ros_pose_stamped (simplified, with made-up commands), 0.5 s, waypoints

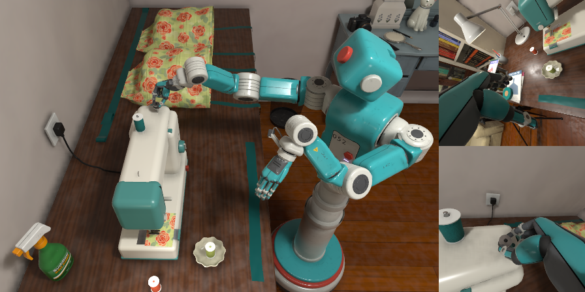R 439 -455 325, 58 2 -81, 5 -100 2, 7, tips 10 20 82, 10 44 83, 4 29 42, -6 27 37, -14 28 34. L 414 -39 303, 0 0 -100, -100 0 0, 63, tips 10 8 81, 14 -69 82, 3 -70 83, -8 -70 80, -19 -69 68. Camera 843 225 987, -47 -48 -74, -72 70 0
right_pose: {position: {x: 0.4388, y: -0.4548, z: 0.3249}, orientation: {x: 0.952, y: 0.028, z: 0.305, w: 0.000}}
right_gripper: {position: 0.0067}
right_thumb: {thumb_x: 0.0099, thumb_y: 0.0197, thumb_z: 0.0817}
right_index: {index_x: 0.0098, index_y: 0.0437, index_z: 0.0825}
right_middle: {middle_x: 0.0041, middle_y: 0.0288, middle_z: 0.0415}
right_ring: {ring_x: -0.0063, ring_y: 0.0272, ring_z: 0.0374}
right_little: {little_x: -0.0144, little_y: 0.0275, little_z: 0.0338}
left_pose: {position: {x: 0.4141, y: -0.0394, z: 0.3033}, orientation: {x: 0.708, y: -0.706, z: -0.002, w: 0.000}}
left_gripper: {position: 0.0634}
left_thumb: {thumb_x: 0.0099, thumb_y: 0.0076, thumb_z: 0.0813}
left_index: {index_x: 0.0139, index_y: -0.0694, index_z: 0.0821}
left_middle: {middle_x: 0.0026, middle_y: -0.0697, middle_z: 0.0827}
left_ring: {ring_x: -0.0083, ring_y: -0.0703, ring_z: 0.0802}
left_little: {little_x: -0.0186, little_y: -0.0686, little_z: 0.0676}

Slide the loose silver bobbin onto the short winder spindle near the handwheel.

right_pose: {position: {x: 0.4387, y: -0.4554, z: 0.3194}, orientation: {x: 0.952, y: 0.028, z: 0.305, w: 0.000}}
right_gripper: {position: 0.0000}
right_thumb: {thumb_x: 0.0112, thumb_y: 0.0328, thumb_z: 0.0771}
right_index: {index_x: 0.0123, index_y: 0.0305, index_z: 0.0785}
right_middle: {middle_x: 0.0041, middle_y: 0.0289, middle_z: 0.0415}
right_ring: {ring_x: -0.0064, ring_y: 0.0273, ring_z: 0.0373}
right_little: {little_x: -0.0140, little_y: 0.0268, little_z: 0.0345}
left_pose: {position: {x: 0.4143, y: -0.0393, z: 0.3033}, orientation: {x: 0.708, y: -0.706, z: -0.001, w: 0.000}}
